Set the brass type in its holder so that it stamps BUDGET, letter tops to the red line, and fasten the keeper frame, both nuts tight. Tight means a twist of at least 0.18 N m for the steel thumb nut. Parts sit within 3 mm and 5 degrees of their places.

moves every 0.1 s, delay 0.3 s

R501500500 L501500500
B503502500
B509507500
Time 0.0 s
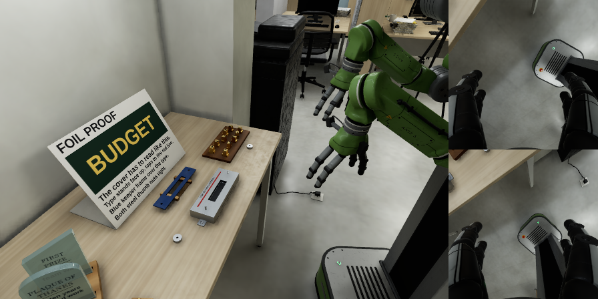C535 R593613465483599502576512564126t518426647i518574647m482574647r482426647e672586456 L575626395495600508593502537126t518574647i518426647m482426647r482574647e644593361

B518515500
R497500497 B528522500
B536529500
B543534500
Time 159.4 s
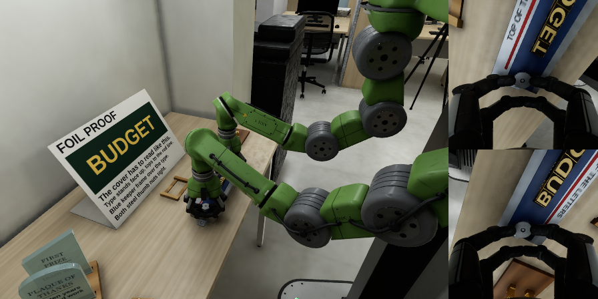C535 R500659440500600500400500491018t518483630i518518630m482505629r482495629e572616420 L482660389500600500600500497018t518515630i518482630m482496629r482506629e544615345

R505500497500529500500 L497499504500537500500
R504500497500525499500 L498499504500533500500
R504500497500524499500 L499499504500529500500
R504500497500524500500 L500499504500526500500
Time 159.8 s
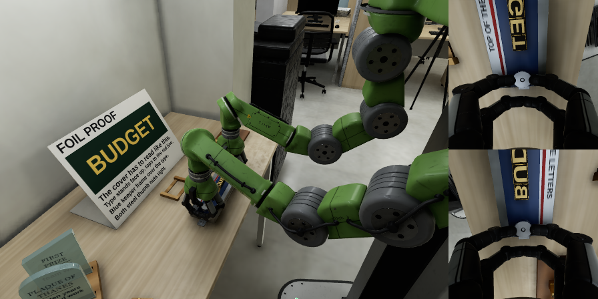C535 R502659440499600500411499546017t517484630i518517630m482505629r482495629e574619420 L480660389500600500585500447018t520515630i518481630m482496629r482506629e542614346

R504500497500525500500 L500499504501525500500
R503500496500525500500 L500500503501525500500
R503500496500525500500 L499500503500525500500
R503501498500519500500 L499500502500524501500
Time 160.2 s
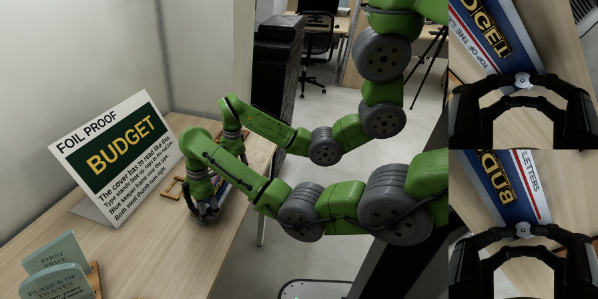C535 R503659439499600500432500574017t517484630i518517630m482505629r482495629e574620419 L479659391500600500555500416018t520515631i518481631m482496629r482506629e541612347

R503501499 L498500502500524501500
L498500501500518501500t498483488i501526484
L497500500500509501500i501525484
Lt498482487i502525484
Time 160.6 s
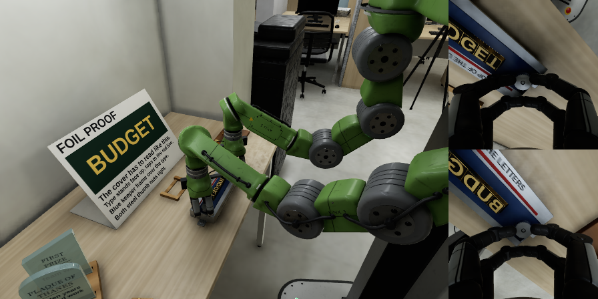C535 R503659437499600500457500590018t517484631i518518631m482505629r482495629e575622419 L479659392501600500527500404018t520516631i518482630m482496629r482506629e540611348

Li502524484
L500500500500500500500t499482486i502524484
Li502524484
Ri499473482 Li502524484
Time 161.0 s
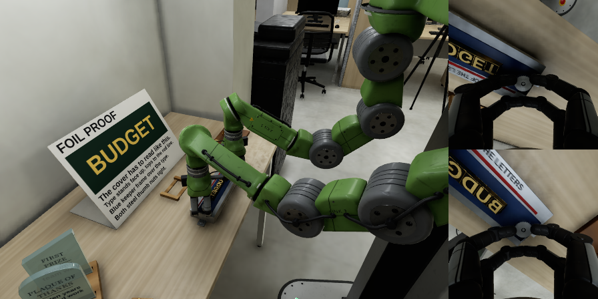C535 R504659437499600500461500592018t517484631i518518631m482505629r482495629e575622419 L479659393501600501509501400017t519516632i518483631m482496629r482506629e540610348

Ri499473482 Li502524484
Ri499473482 Li502524484
Ri499473482 L501499500500500500500i502524484
Ri498473481 Li502524484
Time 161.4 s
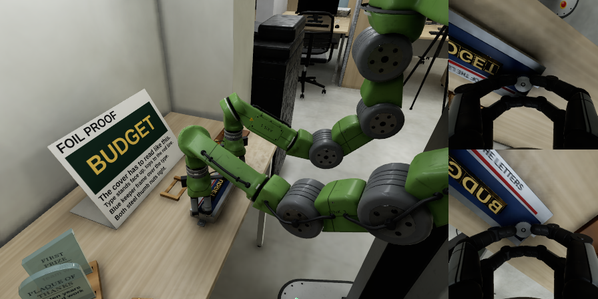C535 R504659437499600500461500592018t517484631i518518631m482505629r482495629e575622419 L479659393502600502511501401017t519516632i518483631m482496629r482506629e540611348

Ri498473482 Lt500481485i502524484
Ri498473482 Li502524484
Ri498473481 L501499500500500500500i502524484
Ri498473481 Li502524484
Ri498473481 Li502524484
Ri498473481 L501499500i502524485
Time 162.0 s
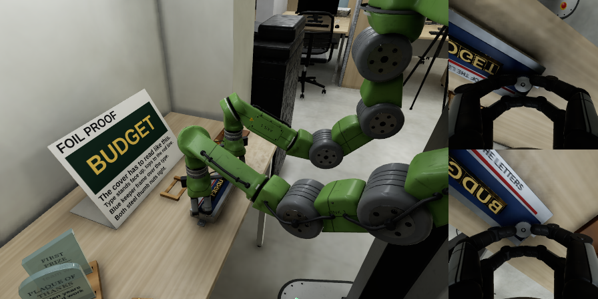C535 R504659437499600500461500592018t517484631i518518631m482505629r482495629e575622419 L480659393503600502512502401017t518516632i518483631m482496629r482506629e540611348

Ri498473481 Lt500485490i502519489m500519487r500482488
Ri498473481 Lt500495497i501507497m500507496r500493497
Ri498473481 Lt500501500i500499500m500500501r500499500
Ri498473481 Lt500502500m500499500r500501500
Ri498473481 Li500497500m500499499r500502499
Ri498473481 Lt500502500i500497500m500498499r500502499
Ri498473481 Lt500505499i500494500m500494499r500506499
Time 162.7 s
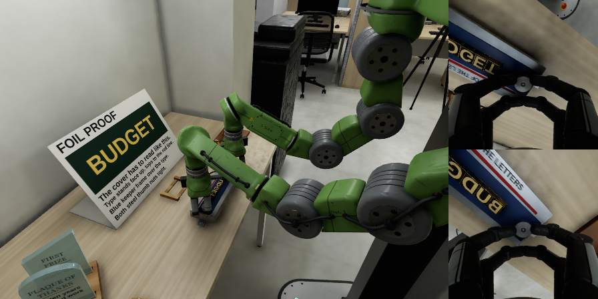C535 R504659437499600500461500592018t517484631i518518631m482505629r482495629e575622419 L480659393503600502512502401017t518516632i518483631m482495631r482507630e540611348

Ri498473481 Lt500509499i500487500m500484500r500514501
Ri497473481 Lt500506499i500486500m500484501r500514501
Ri497473481 Lt500502499i500488500
Ri497473481 Lt500499499i500492499
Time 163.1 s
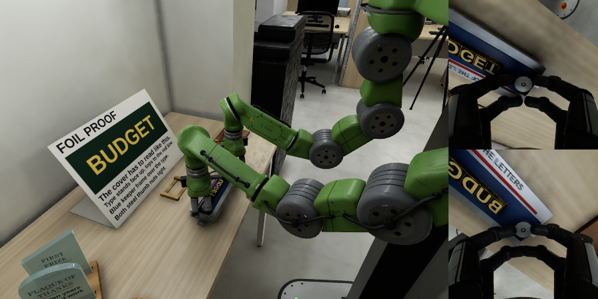C535 R504659437499600500461500592018t517484631i518518631m482505629r482495629e575622419 L480659393503600502512502401026t518521632i518479631m482491630r482511629e540611348

Ri497473481 Li500495500
Ri497473481 Lt500499500
Ri497473481 Li500498501
Ri497473481 Li500499501
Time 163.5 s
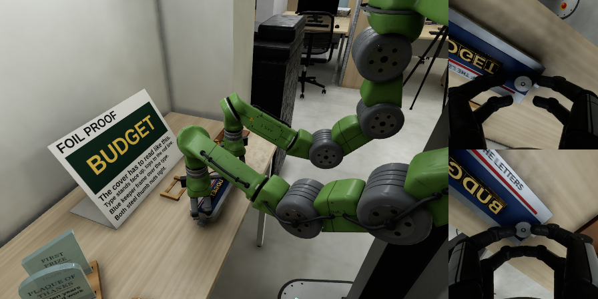C535 R504659437499600500461500592018t517484631i518518631m482505629r482495629e575622419 L479659393503600502512502401042t518525630i518467629m482477631r482524630e540611348

Ri497473481 Li500500501
Ri497473481 Li500501502
R501499500500500500500i497473481
Ri497473481 Li500501501
Ri497473481 Li500502501
Ri497473481
Rt501515490i498476484m500480485r500519486
Rt501507497i499489495m500491495r500509495 L499497499i500502500
Rt500499500i500500501m500499500r500501500 L496493498
Ri500501500m500501500r500499500 L496485499
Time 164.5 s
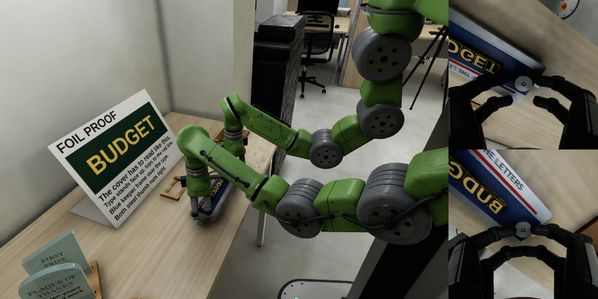C535 R504659437499600500460500592018t517483631i518518631m482505629r482495629e575622419 L479659393503600502512502401039t518524631i518469631m482476631r482524630e540610348

R501500499t500498500i500502500m500501500r500499500 L498478499i500502499
Rt500498500i500503500m500502499r500499499 L501474497i500503499
Rt500495500i500505500m500504499r500496499 L503472494i500504499
Rt500490499i500510499m500515500r500484500 L504465490i500504500
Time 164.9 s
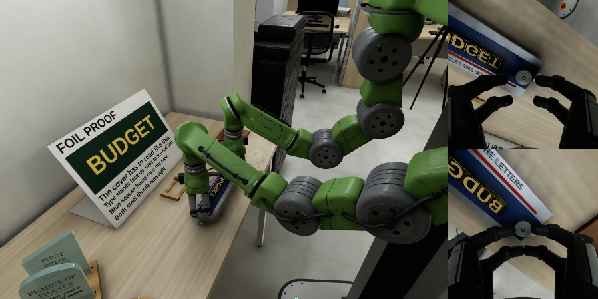C535 R504659437499600500460500592020t517482631i518519632m482507630r482494630e575622419 L478656393503600502512502401038t518524631i518470631m482476631r482524630e539609349

Rt501493500i500506499m500515501 L505459488
R501496499t501499500i500502499r500488501 L505465489i500502500
R501493499501501500500t501503500i500498500 L504477492
R501486499i500497500e498499500 L503489495e503481497
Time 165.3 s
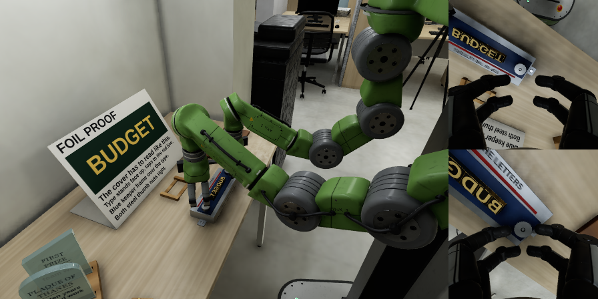C535 R504659437499600500461500592035t517474630i518526631m482515630r482485629e575622419 L479642390502600502512502401033t518524631i518475630m482476631r482524630e538605348

R501479499500500499500 L502495498
R502474502
R504472504
R506465507 L501499499
